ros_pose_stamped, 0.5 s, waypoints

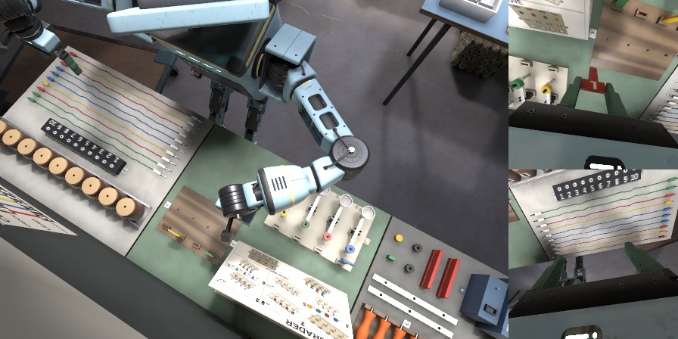R 362 -338 381, 0 0 -100, 0 -100 0, 110. L 479 318 174, 1 -1 -100, -1 -100 1, 43. Base. Camera 584 440 1107, -27 -15 -95, -48 88 0
right_pose: {position: {x: 0.3617, y: -0.3376, z: 0.3806}, orientation: {x: -1.000, y: 0.000, z: 0.000, w: 0.001}}
right_gripper: {position: 0.1100}
left_pose: {position: {x: 0.4794, y: 0.3184, z: 0.1742}, orientation: {x: 1.000, y: -0.007, z: 0.003, w: 0.004}}
left_gripper: {position: 0.0430}
base: {forward: 0.0000, left: 0.0000, turn_left: 0.000}

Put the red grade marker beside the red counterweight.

right_pose: {position: {x: 0.3615, y: -0.3374, z: 0.3808}, orientation: {x: -1.000, y: 0.000, z: -0.001, w: 0.001}}
left_pose: {position: {x: 0.4347, y: 0.5070, z: 0.1716}, orientation: {x: 1.000, y: -0.007, z: 0.001, w: 0.002}}
left_gripper: {position: 0.0335}
base: {forward: -0.0002, left: 0.0001, turn_left: 0.000}
